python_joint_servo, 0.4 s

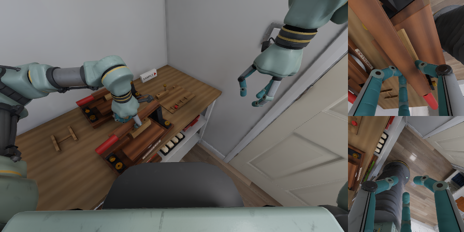R joints 127 53 -99 116 -104 123 -29, 385 -260 309, -1 0 -100, -64 -77 0, 40, tips 0 -28 147, 24 14 147, -24 14 146. L joints 95 40 -89 126 -130 120 -84, 410 180 151, 7 11 -99, -62 -78 -13, 21, tips 0 29 146, 4 -12 141, -5 -12 141. Torso joints 385. Base. Camera 103 -2 555, 64 -1 -77, -1 -100 0
right.servo_j([2.214, 0.932, -1.727, 2.033, -1.808, 2.143, -0.505])
right.gripper.move(0.040)
right.move_thumb(0.000, -0.028, 0.147)
right.move_index(0.024, 0.014, 0.147)
right.move_middle(-0.024, 0.014, 0.146)
left.servo_j([1.664, 0.702, -1.551, 2.193, -2.261, 2.092, -1.465])
left.gripper.move(0.021)
left.move_thumb(0.000, 0.029, 0.146)
left.move_index(0.004, -0.012, 0.141)
left.move_middle(-0.005, -0.012, 0.141)
torso.move(0.385)
base.move(0.000, 0.000, 0.000)

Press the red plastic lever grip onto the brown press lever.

left.servo_j([1.611, 0.754, -1.501, 2.138, -2.179, 2.032, -1.531])
left.move_thumb(0.000, -0.011, 0.122)
left.move_index(-0.020, 0.011, 0.113)
left.move_middle(0.018, 0.010, 0.115)
